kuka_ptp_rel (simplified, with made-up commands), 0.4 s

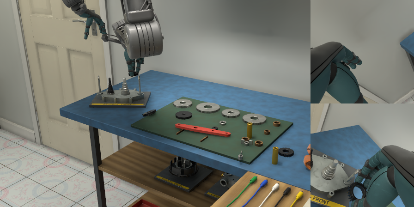R joints -12 33 -63 123 -18 -57 37, 203 -2 959, 0 0 -100, 80 61 0, 29, tips 13 18 124, 24 62 126, 5 62 126, -10 42 56. L joints -10 104 -56 120 -26 -29 130, 299 491 1012, 1 1 -100, -99 -17 -1, 96, tips 15 12 123, 21 -106 124, 4 -106 125, -13 -107 122. Torso joints 604. Base. Camera -648 -1366 1473, 53 76 -38, 81 -59 -5

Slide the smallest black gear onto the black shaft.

R: PTP_REL {A1 2.73, A2 -15.08, A3 -7.36, A4 -8.58, A5 -3.12, A6 -5.23, A7 -5.48}
R: GRIP(14.1)
R: SET_thumb({thumb_x 1.5, thumb_y 0.1, thumb_z -0.1})
R: SET_ring({ring_x 0.0, ring_y 1.8, ring_z -0.4})
L: PTP_REL {A1 -0.03, A2 -0.02, A3 0.10, A4 0.08, A5 0.16, A6 -0.04, A7 -0.14}
